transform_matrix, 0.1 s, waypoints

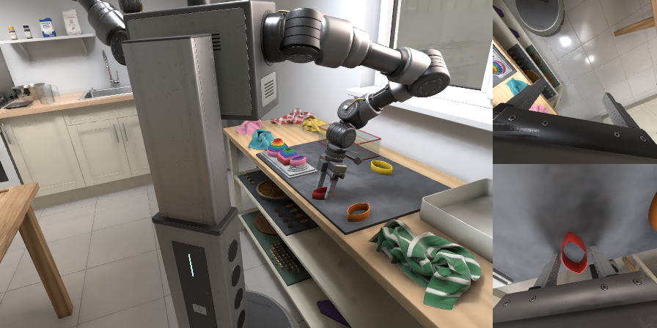R 252 -290 34, -17 22 -96, -79 -61 0, 57. L 379 507 499, 0 0 -100, 0 100 0, 110. Base. Camera -730 -452 589, 83 38 -40, 39 -92 -8
right matrix: 0.589 -0.791 -0.167 0.252 -0.760 -0.612 0.220 -0.290 -0.277 -0.003 -0.961 0.034; gripper: 0.057
left matrix: -1.000 0.000 0.000 0.379 0.000 1.000 0.000 0.507 0.000 0.000 -1.000 0.499; gripper: 0.110
base: 0.000 0.000 0.000

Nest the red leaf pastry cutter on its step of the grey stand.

right matrix: 0.600 -0.782 -0.170 0.252 -0.751 -0.623 0.218 -0.290 -0.276 -0.003 -0.961 0.035; gripper: 0.039
left matrix: -1.000 0.000 0.001 0.379 0.000 1.000 0.000 0.507 -0.001 0.000 -1.000 0.499
base: 0.001 0.000 0.001
